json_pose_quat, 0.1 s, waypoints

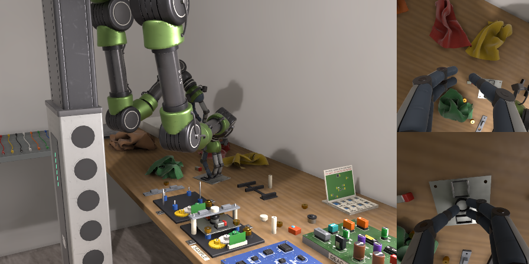R 413 106 824, 0 0 -100, 24 -97 0, 11, tips 0 -15 145, 12 14 147, -12 13 147. L 467 290 1005, 27 5 -96, 29 -96 3, 20, tips 0 20 146, 12 -18 147, -12 -18 147. Base. Camera -327 -1188 1330, 46 86 -22, 88 -47 -2
{"right": {"position": [0.413, 0.106, 0.824], "rotation": [0.001, 0.993, 0.121, 0.001], "gripper": 0.011, "thumb": [0.000, -0.015, 0.145], "index": [0.012, 0.014, 0.147], "middle": [-0.012, 0.013, 0.147]}, "left": {"position": [0.467, 0.290, 1.005], "rotation": [0.005, -0.979, -0.146, -0.140], "gripper": 0.020, "thumb": [0.000, 0.020, 0.146], "index": [0.012, -0.018, 0.147], "middle": [-0.012, -0.018, 0.147]}, "base": [0.000, 0.000, 0.000]}

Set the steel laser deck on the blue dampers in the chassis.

{"right": {"position": [0.413, 0.106, 0.827], "rotation": [0.001, 0.992, 0.125, 0.002], "gripper": 0.000, "thumb": [0.000, 0.006, 0.134], "index": [0.012, -0.003, 0.139], "middle": [-0.012, -0.005, 0.139]}, "left": {"position": [0.467, 0.289, 1.005], "rotation": [0.006, -0.979, -0.146, -0.141], "thumb": [0.000, 0.019, 0.146]}}
